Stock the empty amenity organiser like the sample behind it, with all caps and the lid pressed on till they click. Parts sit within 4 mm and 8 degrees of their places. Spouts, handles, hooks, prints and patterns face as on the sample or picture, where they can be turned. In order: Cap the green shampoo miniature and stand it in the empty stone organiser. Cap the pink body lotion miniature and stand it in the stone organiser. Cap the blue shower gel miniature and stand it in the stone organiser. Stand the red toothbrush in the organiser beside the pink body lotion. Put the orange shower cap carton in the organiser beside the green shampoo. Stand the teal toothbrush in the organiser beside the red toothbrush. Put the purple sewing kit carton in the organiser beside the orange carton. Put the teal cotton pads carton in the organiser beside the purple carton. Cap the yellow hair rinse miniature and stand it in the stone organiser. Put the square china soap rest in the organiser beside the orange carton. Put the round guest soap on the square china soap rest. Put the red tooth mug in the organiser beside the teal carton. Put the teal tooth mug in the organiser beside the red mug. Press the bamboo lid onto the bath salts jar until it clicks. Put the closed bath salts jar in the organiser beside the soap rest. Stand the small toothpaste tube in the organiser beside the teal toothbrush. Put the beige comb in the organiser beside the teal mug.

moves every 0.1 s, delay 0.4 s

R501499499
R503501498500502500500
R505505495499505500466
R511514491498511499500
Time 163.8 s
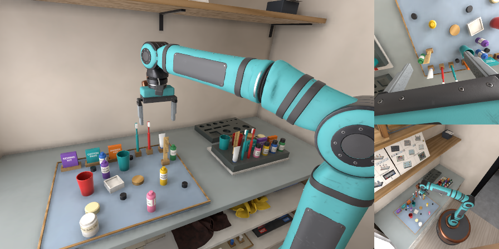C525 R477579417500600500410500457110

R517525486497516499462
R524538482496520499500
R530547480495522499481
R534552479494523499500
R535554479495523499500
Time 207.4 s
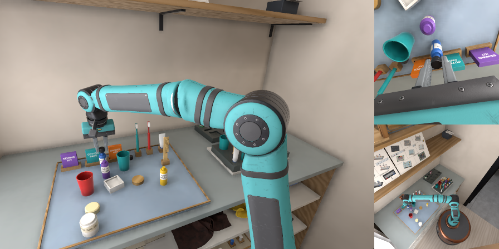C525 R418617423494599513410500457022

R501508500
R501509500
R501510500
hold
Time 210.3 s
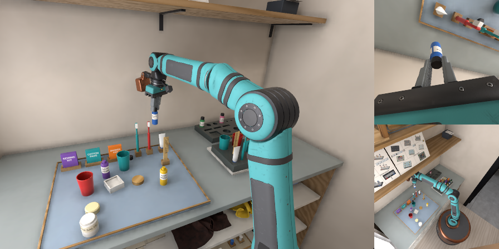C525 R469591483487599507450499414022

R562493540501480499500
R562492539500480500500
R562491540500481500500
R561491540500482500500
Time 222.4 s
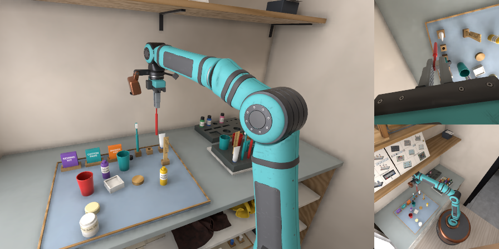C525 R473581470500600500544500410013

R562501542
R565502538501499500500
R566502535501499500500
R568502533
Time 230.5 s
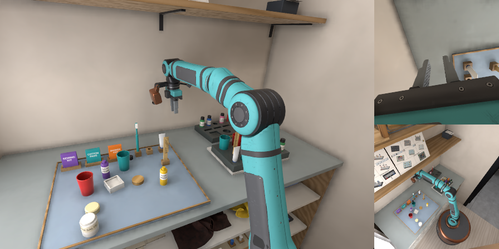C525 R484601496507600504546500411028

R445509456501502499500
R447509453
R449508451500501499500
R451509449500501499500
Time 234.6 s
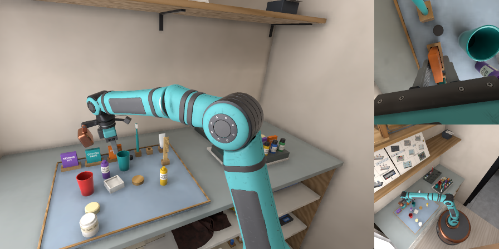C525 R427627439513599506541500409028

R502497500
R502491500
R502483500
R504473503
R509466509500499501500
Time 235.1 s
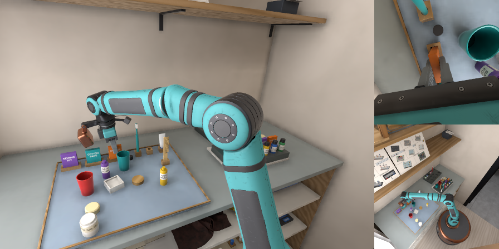C525 R426628439513599506541500409015

R521466523500498500500
R533470537
R542478549500497500500
R547484553
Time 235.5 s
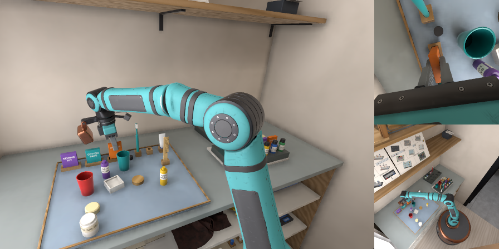C525 R427621440513599506542500409015

R551489553501497500500
R555492550501497500500
R559494547
R561496544500498500500
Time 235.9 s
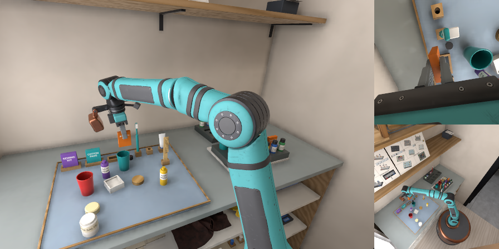C525 R438613454513599506544500410015

R564498540500498500500
R565500538
R566501536
R566501535501499499500
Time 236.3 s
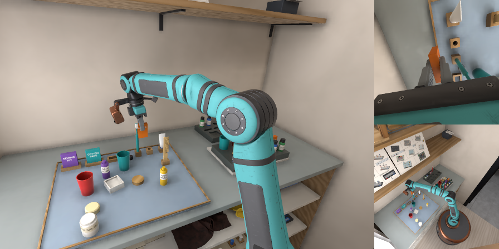C525 R456611470512599507547500412015

R566502535
R566502535
R567503535
R567504535500499500500
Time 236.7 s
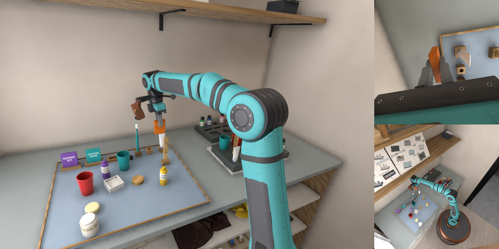C525 R474612481512599506548500412015

R566504535
R566503534
R566502534
R566501534
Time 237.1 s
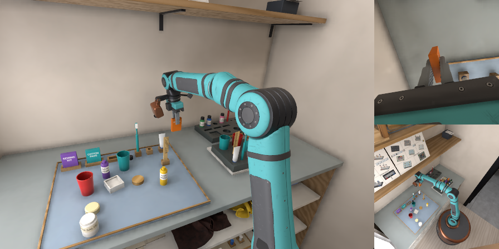C525 R497613495512599507549500413015

R564501533
R560503531
R552506527
R542508521501499499500
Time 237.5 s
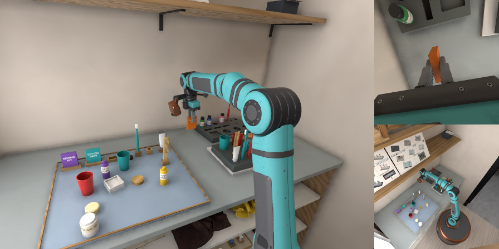C525 R518615507512599506549500413015

R527509514
R515509507
R506507502
hold
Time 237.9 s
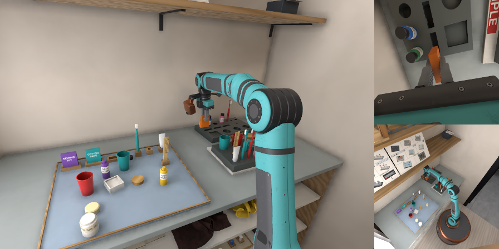C525 R535616516512599507549500413015

hold
hold
R499499499
hold
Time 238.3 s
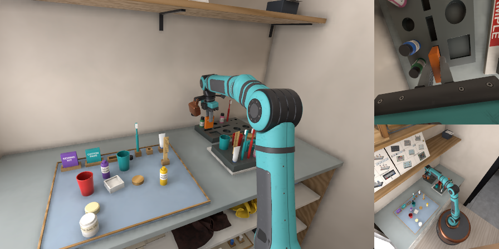C525 R540619519512599507550500413015

R498499499
R498499498
R498499498
hold
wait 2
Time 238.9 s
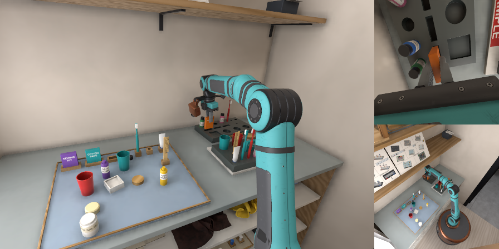C525 R540620519513599507550500413015

R500500499
R500502499
R500504499
R501505499
R501506499
R501506499
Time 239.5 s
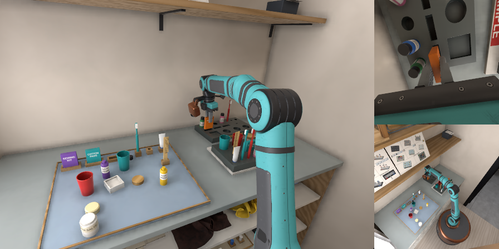C525 R539620519513599507550500413015

R500506499
R499506499
R499506499
R499506499
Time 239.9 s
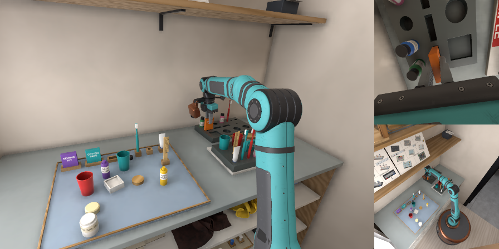C525 R540622519513599507550500413015

R500505499
R500505498
R500504498
R500504499
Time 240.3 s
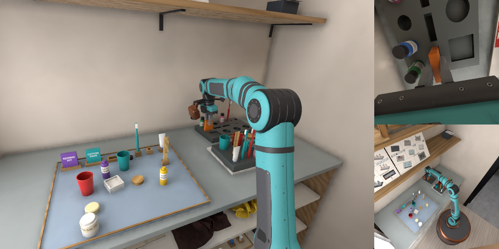C525 R540625519513599507550500413015

hold
hold
hold
hold
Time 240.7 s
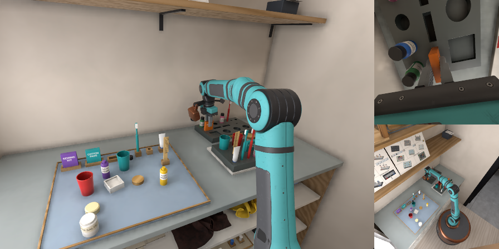C525 R540627518513599507550500413015

hold
hold
R500498498
hold
hold
R500498499500500500508
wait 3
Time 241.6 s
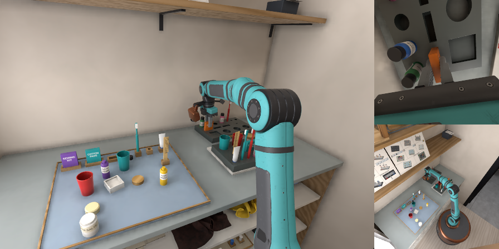C525 R540627518513599507550500413015

R500495499
R500488499
R500475498
R499460498
R494448494
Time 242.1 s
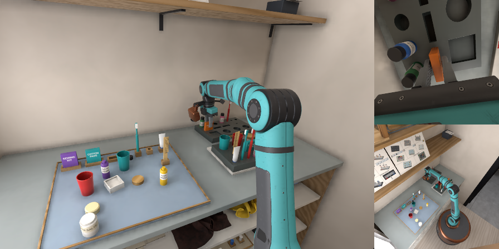C525 R540627519513599507550500413023

R486441489
R474445480500501501500
R461456470
R451469463499502502500
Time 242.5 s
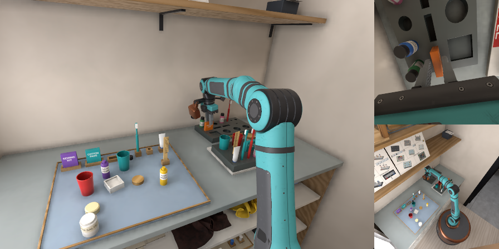C525 R540619518512599507550500413023

R445479459499502502500
R443484457498502502500
R442485456499502502500
R442486455498501503500
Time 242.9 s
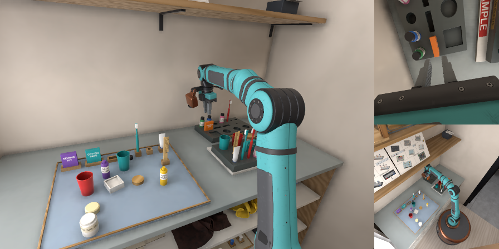C525 R531603512512599507549500413023

R443486456498501503500
R443486456498501504500
R443486456498502503500
R443487456498502504505
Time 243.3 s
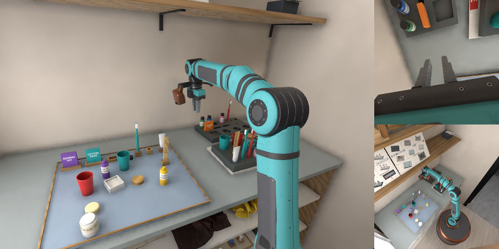C525 R513597498510599506547500412023

R443486456499503503500
R443487456499502504500
R443488456499502503500
R443490456498502503500
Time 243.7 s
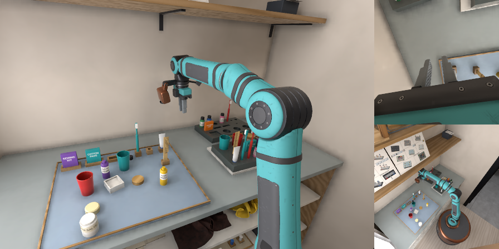C525 R495593484507600503546500411023

R443491456498502503500
R443492458
R446494459499501503500
R451498464
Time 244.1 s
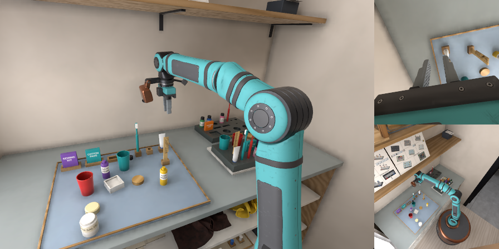C525 R479590471504600503544500410028

R460502469499501502500
R471506478
R484508487
R493508494
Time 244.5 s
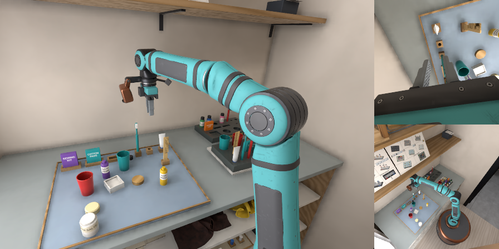C525 R459587455502600501542500409028

hold
hold
hold
hold
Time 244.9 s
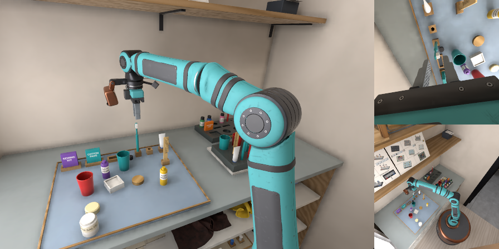C525 R449589448501600500541500409028

hold
hold
R503499500
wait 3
R502498499
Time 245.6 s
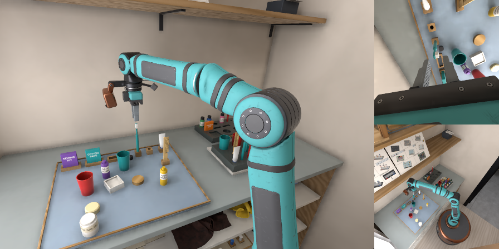C525 R449591448501600500541500409028

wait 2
R501506500
R501514500500500501500
R501523500
R501526500
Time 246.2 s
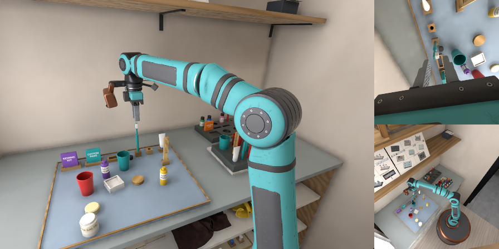C525 R449591448501600500541500409028

R501523500
R501518500
hold
hold
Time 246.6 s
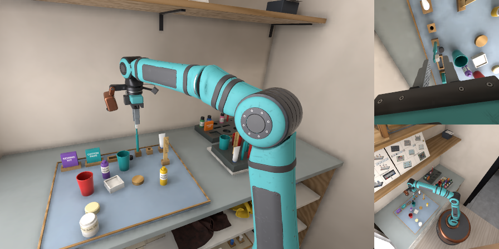C525 R449597448500600500541500409028

hold
R501499499500500500482
hold
hold
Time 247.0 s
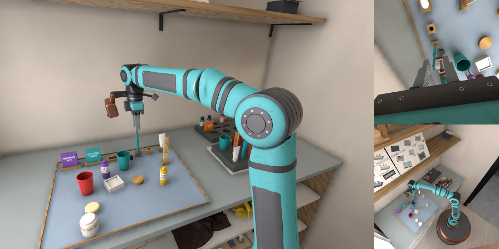C525 R449602448500600500541500409028

hold
R501498500
R501492500
R502484500
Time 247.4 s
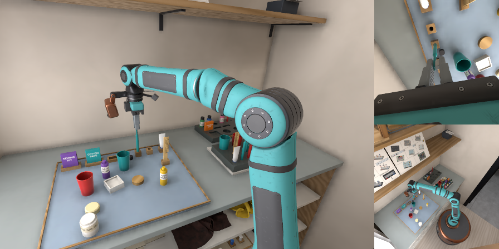C525 R449602448500600500541500409013

R502474500
R504467501
R511462507
R522461516
R536466528
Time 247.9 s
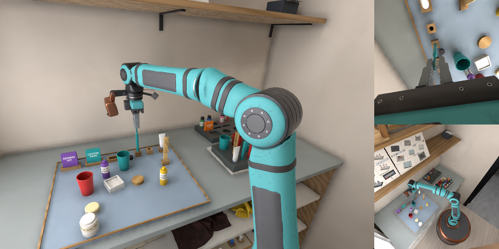C525 R449598448500600500541500409013

R548474537
R554483543
R558489546
R559494546
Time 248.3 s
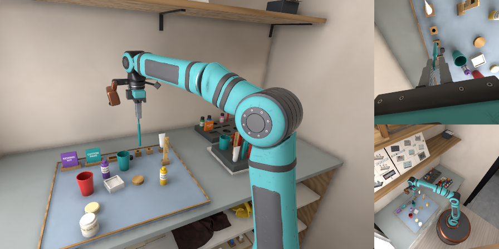C525 R454586453500600500541500409013

R560497545
R561499543
R561500542
R563500540501499499500
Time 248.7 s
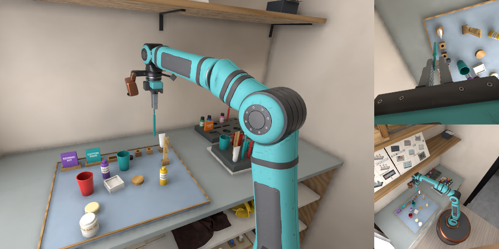C525 R471582468499600500541500409013

R564501539501498499500
R565502537
R565503535500498500500
R566504533500498500500
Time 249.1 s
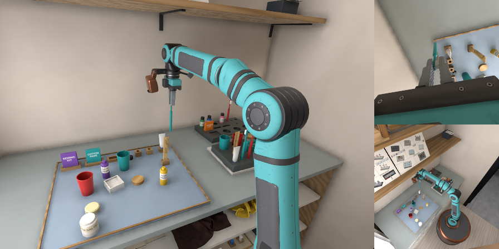C525 R488582480499600500541500409013

R567505531500497500500
R567505530501497499500
R567505530501497499500
R567505531500497499500
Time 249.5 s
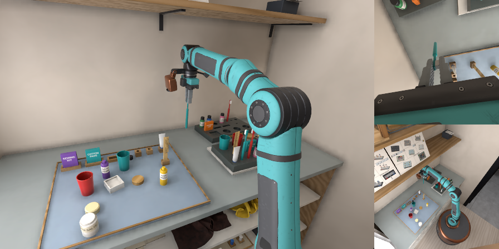C525 R511583494499600500544500410013

R566505532
R565505534500498500500
R564504535
R563504536501498499500
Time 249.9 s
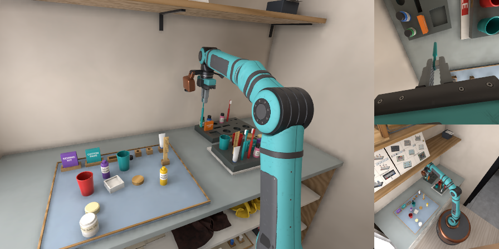C525 R533585505500600500547500412013

R562504538
R560504541
R557504545
R553504549
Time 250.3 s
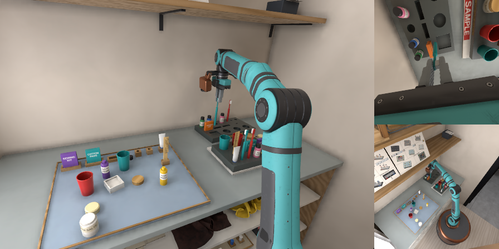C525 R553587517499600500549500413013

R548504552
R538504555
R527504556
R516506551
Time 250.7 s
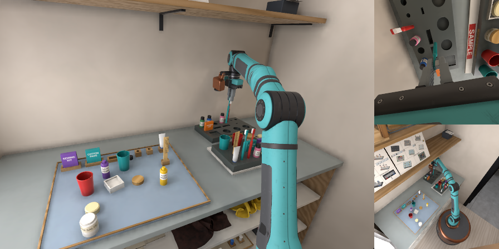C525 R572589532500600500549500413013

R508507542
R503508527500499500500
R500508514
R500506505
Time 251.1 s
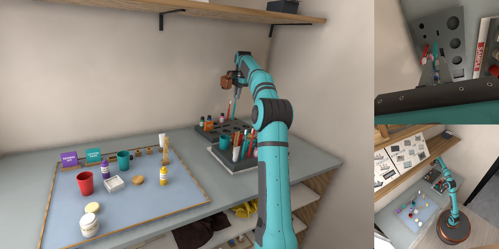C525 R583591550500600500549500413013

hold
hold
R499499499
hold
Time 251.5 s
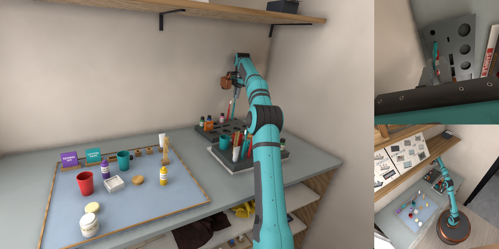C525 R584594558500600500550500413013

hold
hold
hold
R498498497
R497498497
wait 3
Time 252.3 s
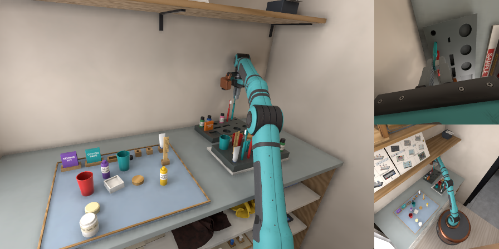C525 R584594558500600500550500413013

hold
R500500499
R500502499
R500505499
R499506499500501499500
